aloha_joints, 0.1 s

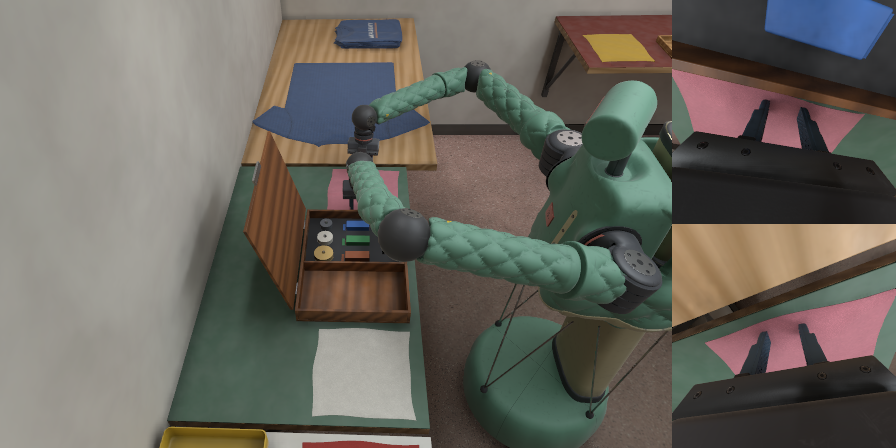R joints 89 73 -90 110 -85 83 -48, 699 -455 17, 1 15 -99, -99 11 0, 40. L joints 108 5 -112 93 -71 60 -8, 708 -245 17, 1 -15 -99, 100 2 0, 40. Torso joints 495. Base. Camera 689 1015 1189, 6 -71 -70, -100 -5 -3
[1.882, 0.080, -1.963, 1.618, -1.248, 1.053, -0.139, 0.36, 1.549, 1.274, -1.568, 1.914, -1.480, 1.451, -0.830, 0.37, 0.495, 0.000, 0.000, 0.000]

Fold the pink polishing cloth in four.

[1.875, 0.077, -1.966, 1.614, -1.252, 1.050, -0.139, 0.31, 1.541, 1.274, -1.570, 1.915, -1.486, 1.442, -0.832, 0.30, 0.495, 0.000, 0.000, 0.000]
